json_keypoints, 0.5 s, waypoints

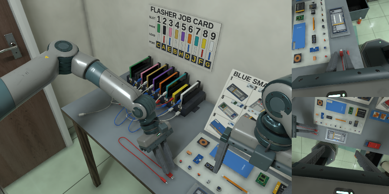R 490 -326 287, 0 0 -100, 0 -100 0, 128. L 549 -86 42, -4 -50 -87, -99 10 -1, 24. Base. Camera 156 -312 756, 59 50 -64, 64 -77 -1
{"right": {"points": [490.3, -326.2, 406.9, 490.0, -252.0, 287.0, 490.0, -400.0, 286.8]}, "left": {"points": [554.1, -26.8, 145.9, 527.0, -84.0, 41.6, 570.6, -88.5, 41.9]}, "base": [0.0, 0.0, 0.000]}

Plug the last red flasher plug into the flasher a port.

{"right": {"points": [490.3, -326.1, 407.0, 489.9, -252.0, 287.1, 489.9, -400.0, 287.0]}, "left": {"points": [552.3, -28.1, 118.9, 523.9, -85.1, 14.9, 567.3, -89.9, 14.8]}, "base": [-0.1, 0.0, 0.000]}
